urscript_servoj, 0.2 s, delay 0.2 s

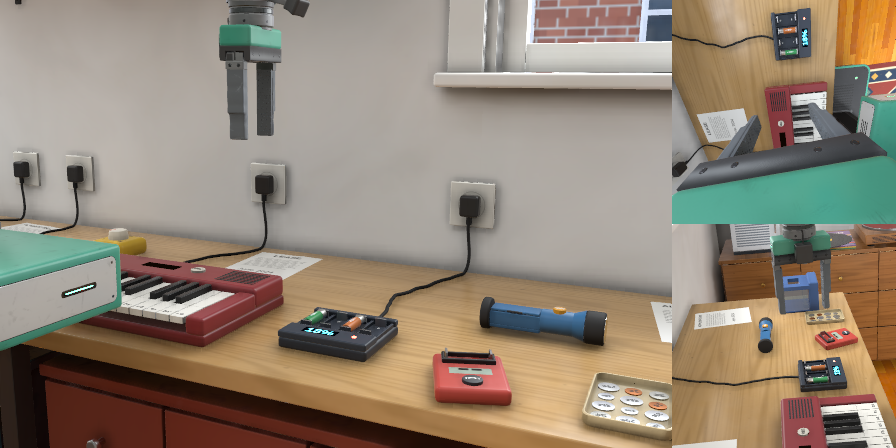R joints -69 1 17 88 -1 73 63, 217 442 284, 0 0 -100, 13 -99 0, 80. Torso joints 490. Camera 791 -468 355, -43 88 -19, 90 43 1
servoj([-1.2123, 0.0204, 0.2999, 1.5445, -0.0172, 1.2668, 1.0999])
rq_move(69)
set_torso([0.490])

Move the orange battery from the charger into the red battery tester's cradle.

servoj([-1.0901, 0.0661, 0.3247, 1.5348, -0.0261, 1.2023, 0.6756])
rq_move(203)
